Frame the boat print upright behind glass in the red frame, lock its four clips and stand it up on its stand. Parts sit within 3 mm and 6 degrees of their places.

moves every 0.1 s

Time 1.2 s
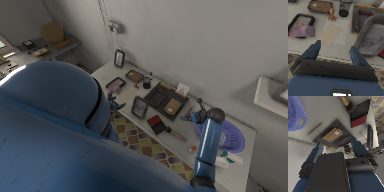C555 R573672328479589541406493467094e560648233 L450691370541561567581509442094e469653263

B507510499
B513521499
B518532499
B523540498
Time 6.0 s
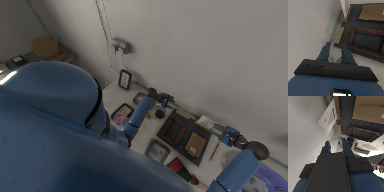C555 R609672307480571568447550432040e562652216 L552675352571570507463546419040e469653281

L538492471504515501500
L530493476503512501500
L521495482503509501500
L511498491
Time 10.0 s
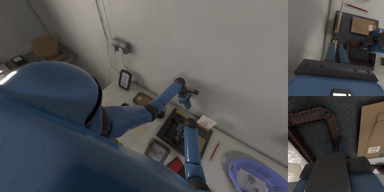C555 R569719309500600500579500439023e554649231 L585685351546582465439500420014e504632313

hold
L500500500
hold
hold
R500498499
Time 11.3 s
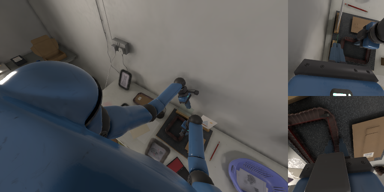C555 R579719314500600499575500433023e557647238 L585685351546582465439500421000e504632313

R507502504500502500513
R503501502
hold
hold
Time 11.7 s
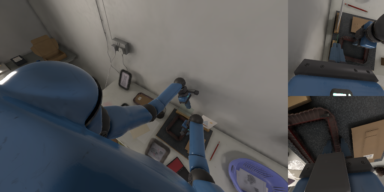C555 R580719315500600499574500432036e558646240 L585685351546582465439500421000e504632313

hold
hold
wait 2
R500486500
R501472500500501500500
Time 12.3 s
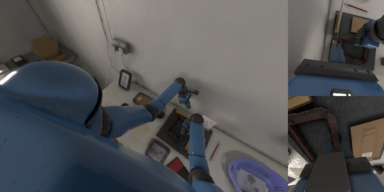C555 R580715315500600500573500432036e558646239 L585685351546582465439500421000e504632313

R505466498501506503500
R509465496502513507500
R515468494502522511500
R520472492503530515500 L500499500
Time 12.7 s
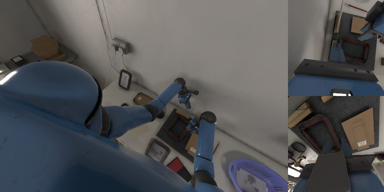C555 R585700313487599505553511416036e561647237 L586685351546582465439500421000e504632313

R523472491504534517500 L500496500
R524471491504535518500 L500492500
R525470492504536518500 L500486500
R526470492504536518500 L500482499
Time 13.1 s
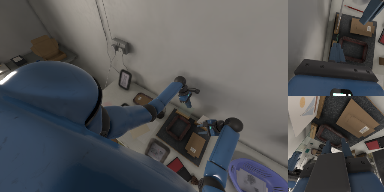C555 R595689310470593521503523403036e567647232 L585682351546582465439500421000e503632313

R526470493504535518500 L499481497501500499500
R526471496503534517500 L497483494503501498500
R526476509500529516500 L492491486507501495500
R524483523496522514500 L488499478510502492500
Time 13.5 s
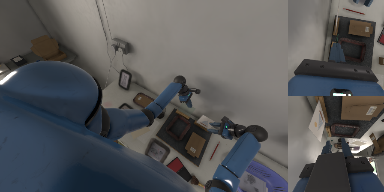C555 R608676311462582543446518418036e573646230 L583675346550582471439510422000e500637309

R519492535493512511500 L486504474511502490500
R514500542492504509500 L486506474511502489500
R510509536492501506500 L486508475511502490500
R506517524494500503500 L486508476512502490500
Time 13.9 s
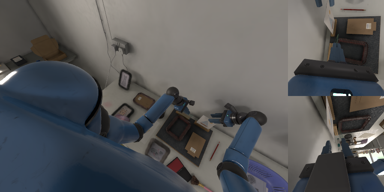C555 R614677326454581536439501421036e586635244 L577678335562577484440533427000e486648292

R503521512 L486509475512502490500
R501519502 L486510475511502490500
R499513498 L487511476511502490500
R499507499500500500464 L487511477511502490500
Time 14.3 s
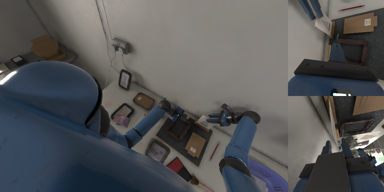C555 R614684328454582535439500421036e588632249 L571683325573568495445554437000e470653277

L489511481510502492500
L492509486508501494500
L496505493
L499502498501500499500
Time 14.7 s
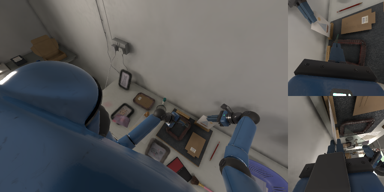C555 R614685328454582535439500421002e588632248 L568686319578563500448564443000e461653268

hold
hold
hold
hold
L501503500500501499500
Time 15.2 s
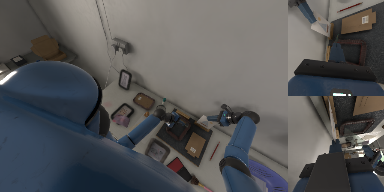C555 R614685328454582535439500421000e588632249 L568686319578563500448564443000e461653268

L502507500
L501508500
L500506500
L500505500
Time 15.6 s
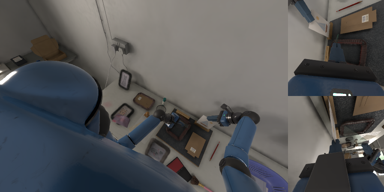C555 R614685328454582535439500421000e588632248 L568690319578562500448565444000e461653269

L500504500
L501502500
L501501501
L501500501
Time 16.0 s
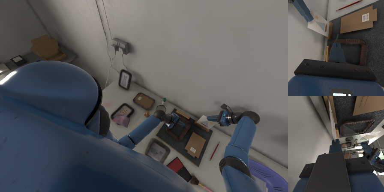C555 R614685328454582535439500421000e588632248 L569691320578562500448565444000e461653269

L501500501500500500514
L501500501
hold
hold
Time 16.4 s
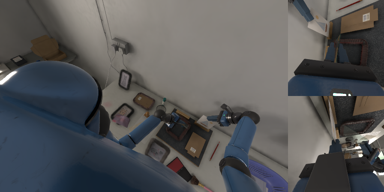C555 R614685328454582535439500421000e588632248 L569691320578562499448565444014e462653269

L500500500500500500516
L499502499
L498504498
L494511494
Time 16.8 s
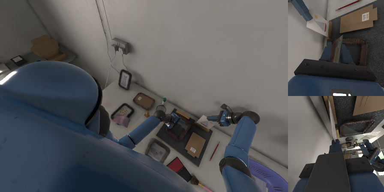C555 R614685328454582535439500421000e588632248 L568692319578562499448565444030e461653269

L491517490
L490521488
L490522489
L491522491
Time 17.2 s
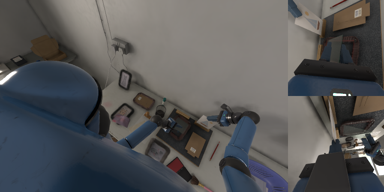C555 R614685328454582535439500421000e588632249 L564702315578562499448565444030e457653266

L492522492
L495518494
L496515495
L495511495
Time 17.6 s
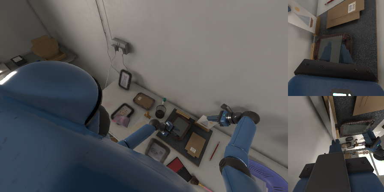C555 R614685328454582535439500421000e588632248 L562710312578562499448565444030e455653264

L495507495
L494503494
L494500493
hold
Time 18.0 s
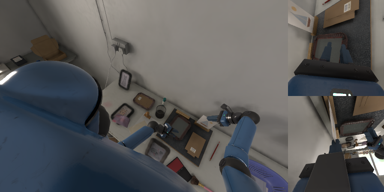C555 R614685328454582535439500421000e588632249 L559711309578562499448565444030e453653263

hold
L500499500
hold
L500498500
R500496500 L502487503
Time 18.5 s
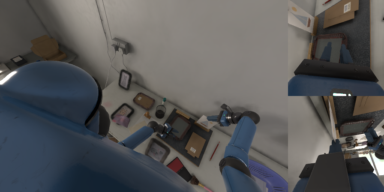C555 R614685328454582535439500421000e588632248 L559710309578562499448564444030e452652262

R500492500 L503476508499500501532
R500487500 L501471519498500502500
R499484499 L499470530498500502500
R496482499501500499500 L497472539497500503500
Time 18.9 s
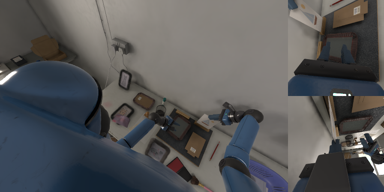C555 R614679328454582535439500421000e588632248 L559697320577564498447561442045e456653264

R491483499503500498500 L494476543496500504500
R479491498506501495500 L493478545496500504500
R466499496510502492500 L494479545496500504500
R460503494512502490500 L494478544496500504500
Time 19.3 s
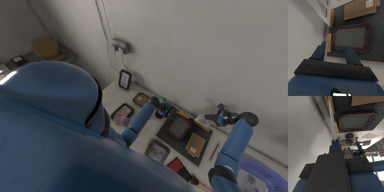C555 R603676327463581545438515423000e578641240 L557687340573568493443554438062e467653276

R460505494512502490500 L493479540497500504500
R460507494512502490500 L494484532498499503500
R460508495512501490500 L497489523498499502500
R461509496512501491500 L499494511
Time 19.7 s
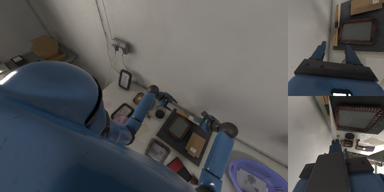C555 R586679325477576561441539429000e561651224 L555681353570571491442550436062e474651289

R462511496512502491500
R462511496513502490500
R462511496512502490500
R468510497510501492500
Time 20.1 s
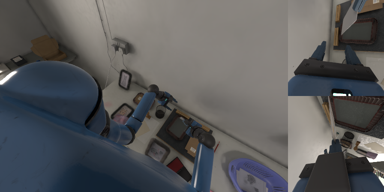C555 R569684324490567574446559440000e549654207 L555681353570571491441550436062e474651290

R476509499508501494500
R487505500505501497500
hold
hold
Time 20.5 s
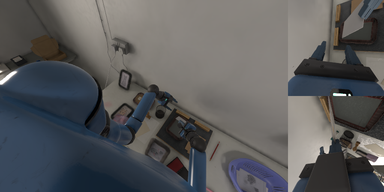C555 R564686323494562578448565444000e547653200 L555681353570571491441550436062e474651289

hold
R500503500500499501500
R500506500
R500507500
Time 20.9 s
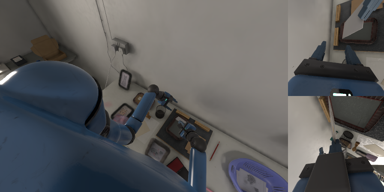C555 R564688323492562578448564444000e547653200 L555681353570571491441550436062e474651290

R500507500
R500505500
R501504500
R501502501
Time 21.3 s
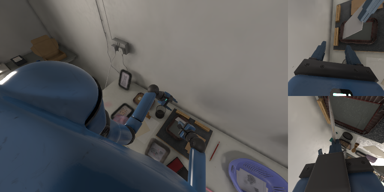C555 R564690323492562578448564444000e547653200 L555681353570571491441550436062e474651289

R501501501
R501500501
R501499502499500500514
hold
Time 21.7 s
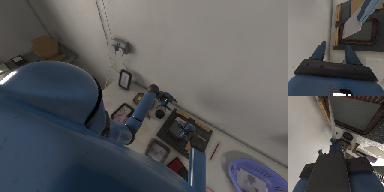C555 R565690324492563577448564443000e548653201 L555681353570571491441550436062e474651290

R500500500
hold
hold
hold
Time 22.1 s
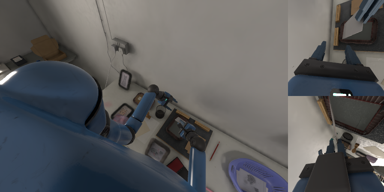C555 R565690324492563577448564443014e548653202 L555681353570571491441550436062e474651290

R500500500500500500516
R500502500
R499505499
R495511494
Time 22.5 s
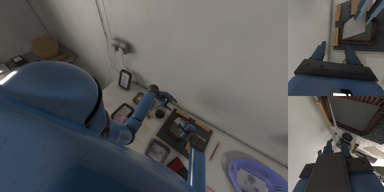C555 R564692324492563577448564443030e548653201 L555681353570571491441550436062e474651289

R491518489
R489521488
R489522489
R491522490
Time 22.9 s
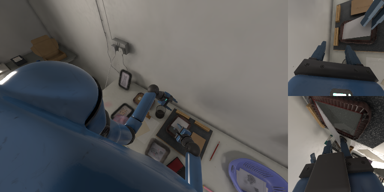C555 R560700320492563577448564443030e547653197 L555681353570571491441550436062e474651290

R493521492
R495518494
R496515495
R495512495
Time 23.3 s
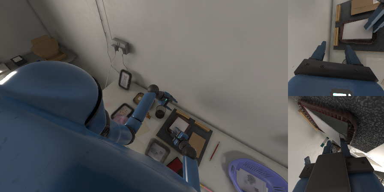C555 R557709316492563577448564443030e546653195 L555681353570571491441550436062e474651289

R495508494
R494504493
R494501494
R497500496
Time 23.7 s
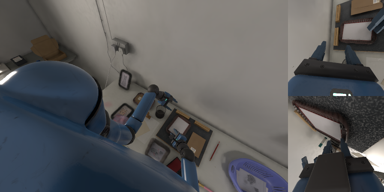C555 R555711314492563577448564443030e546653192 L555681353570571491441550436062e474651290

hold
hold
hold
R501486500500498499520
R504476499498496497500
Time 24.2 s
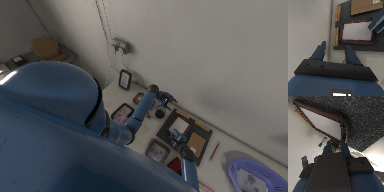C555 R555709313492563577449564442030e546653191 L555681353570571491441550436062e474651289

R513484496494488493500
R522497493490480490500
R527504493488475487500
R530507492486473486500
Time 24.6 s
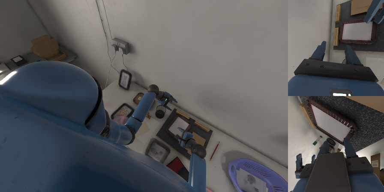C555 R564705311483574565477561424050e546653199 L555681353570571491441550436062e474651290

R532507491485472485500
R533507490485472485500
R533507489485472485500
R534506489486472485500
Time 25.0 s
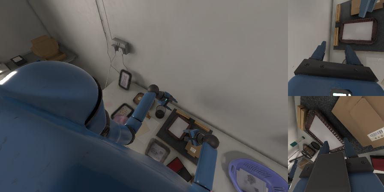C555 R576708307478589541519545413050e553653213 L555681353570571491441550436062e474651289

R534505490486472484500
R534505490486473484500
R532505491486475486500
R529504492488477487500
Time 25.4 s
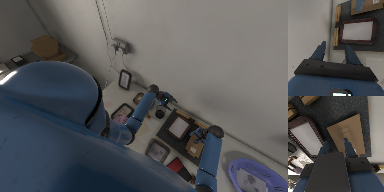C555 R591711302488598514562518424050e560650225 L555681353570571491441550436062e474651290

R522502495491483490500
R514501496494489494500
R507500498497494497500
hold
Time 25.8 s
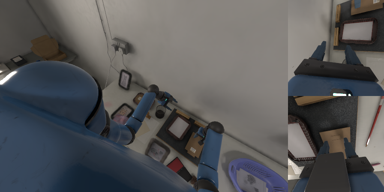C555 R600712300499600500580500440050e562649230 L555681353570571491441550436062e474651289

hold
hold
hold
R500505500501501499500
R500510500
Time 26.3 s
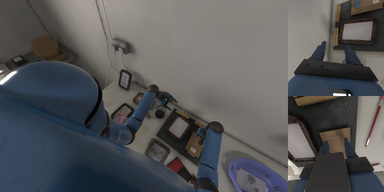C555 R600712300500600500579500439050e562649229 L555681353570571491441550436062e474651289

R500510499
R500508500
R500506500
R500504500
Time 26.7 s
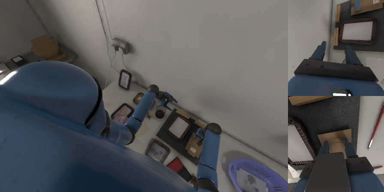C555 R600716300500600500579500439050e562649230 L555681353570571491441550436062e474651290

hold
R500500500
R500501500500501500474
hold
hold
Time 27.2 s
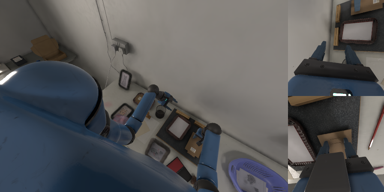C555 R600717300500600500579500438050e562649230 L555681353570571491441550436062e474651290

hold
hold
hold
hold
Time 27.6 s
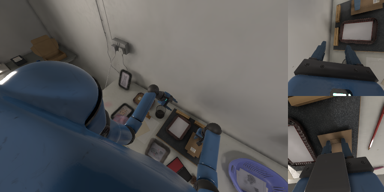C555 R600717300500600500579500438035e562649230 L555681353570571491441550436062e474651290

hold
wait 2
R499492499
R499483500500498500500
R497482502500493500500
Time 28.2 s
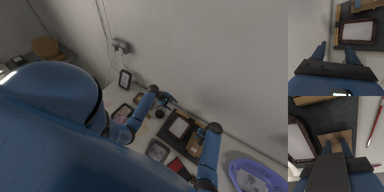C555 R600712300500600501580500441035e562649229 L555681353570571491441550436062e474651289

R494486503500486500500
R490491504500477500500
R487495506500469500500
R485497508500465500500
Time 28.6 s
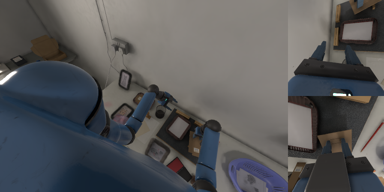C555 R595709302500600501597500476035e561649230 L555681353570571491441550436062e474651290

R484497508500463500500
R484497508500462500500
R484497508500462500500
R484498508500463500500
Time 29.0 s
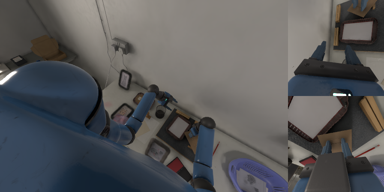C555 R589708306500600501596500527035e559649231 L555681353570571491441550436062e474651290

R484498507500462500500
R484499507500462500500
R483499508500462500500
R484500508500462500500
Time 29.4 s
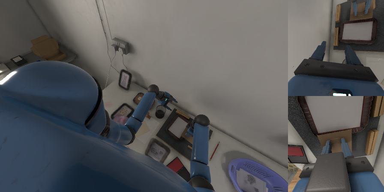C555 R581707310500600500559500580035e557649233 L555681353570571491441550436062e474651290

R484500508500462500500
R484501508500462500500
R484501508500462500500
R484502507500462500500
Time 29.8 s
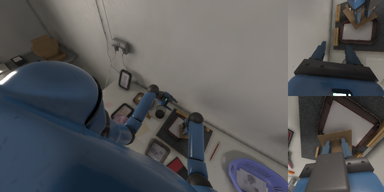C555 R574708313500600500504500600035e556648235 L555681353570571491441550436062e474651290

R484502507500462500500
R484503508500462500500
R485503508500463500500
R486502507501467501500
